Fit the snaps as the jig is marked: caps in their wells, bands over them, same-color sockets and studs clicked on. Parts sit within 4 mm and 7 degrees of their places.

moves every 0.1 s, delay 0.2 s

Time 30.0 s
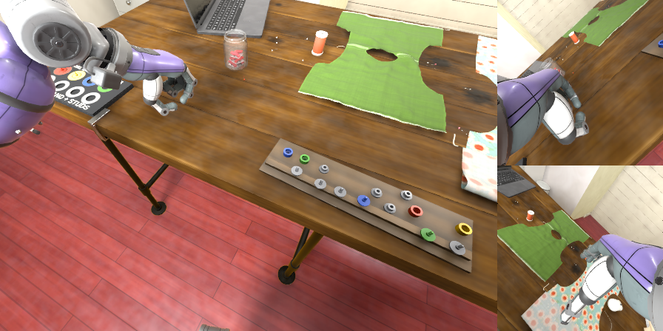C556 R606512312500600500520500598096t515488623i521606624m504606625r487607622e621509233 L465577341505600506437507423002t518465607i518440608m506457574r490460566e393558278 E511555

L546500475499507500500
L546500475499507499500
L546500474500507499500
L546500474500507500500
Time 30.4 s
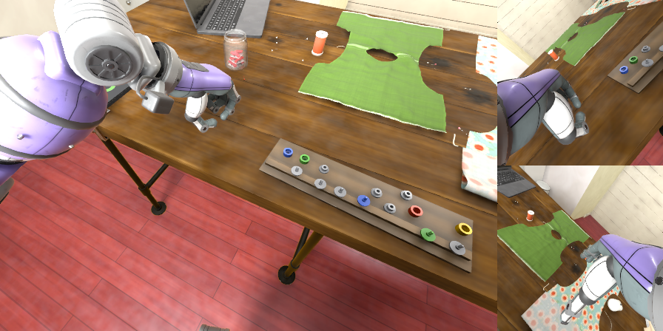C556 R606512312500600500520500598096t515488623i521606624m504606625r487607622e621509233 L488577329505600505427507432002t518465607i518440608m506457574r490460566e404565286 E511555

L546500475500508500500
L547500474500508500500
L546500474500507500500
L546500474500507499500
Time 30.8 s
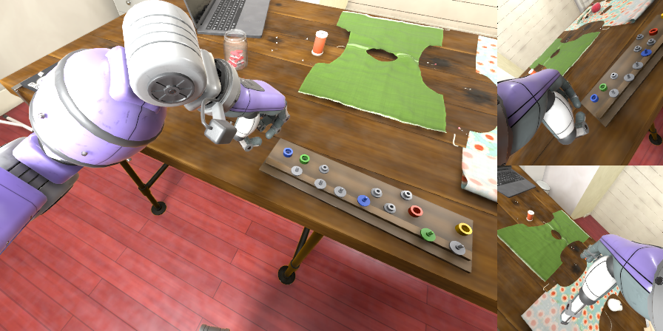C556 R606512312500600500520500598096t515488623i521606624m504606625r487607622e621509233 L509577317506600504420507440002t518465607i518440608m506457574r490460566e421570294 E511555

L547500474500507499500e544502510
L546501475500507500500e543499508
L545502475500507500500
L542506476500507499500e535496504
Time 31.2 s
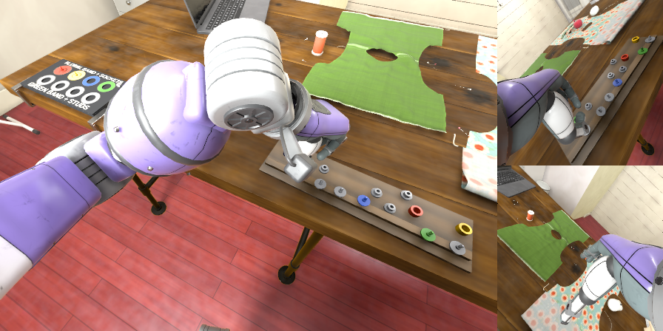C556 R606512312500600500520500598096t515488623i521606624m504606625r487607622e621509233 L529577306506600504414507449002t518465607i518440608m506457574r490460566e441572300 E511555

L535509480500506499500e525493505
L523512487500504499500e514498501
L510512494
L503509498
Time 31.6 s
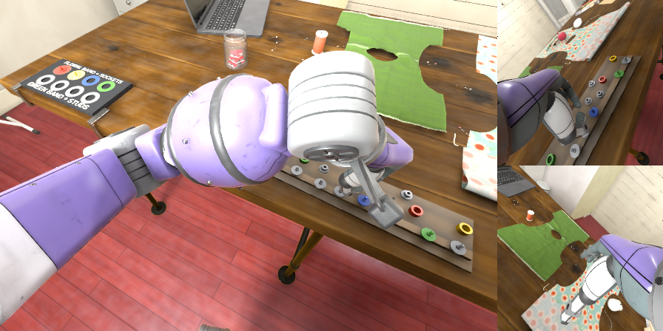C556 R606511312500600500520500598096t515488623i521606624m504606625r487607622e621509233 L545579297506600503410507457002t518465607i518440608m506457574r490460566e456570302 E511555

hold
hold
hold
L499502499499501501500
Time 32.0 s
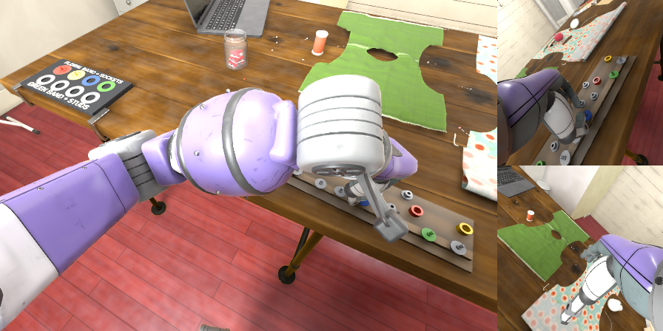C556 R606511312500600500520500598096t515488623i521606624m504606625r487607622e621509233 L548582295507600503410508458002t518465607i518440608m506457574r490460566e458571301 E511555

L499504497
L500507498
L500508499
L500507500
L500505500
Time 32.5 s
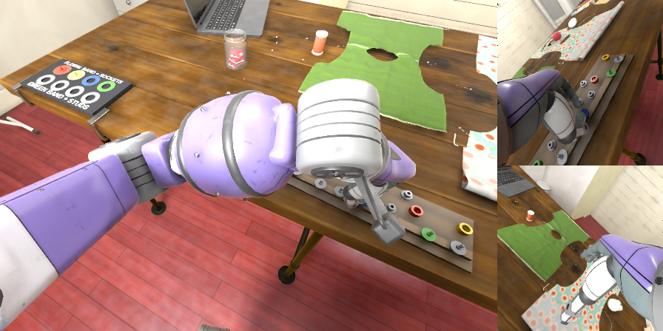C556 R606511312500600500520500598096t515488623i521606624m504606625r487607622e621509233 L548584295506600502409507459002t518465607i518440608m506457574r490460566e457572300 E511555

L500503500
hold
Lt500498500i500503500
Lt500496500i500505500
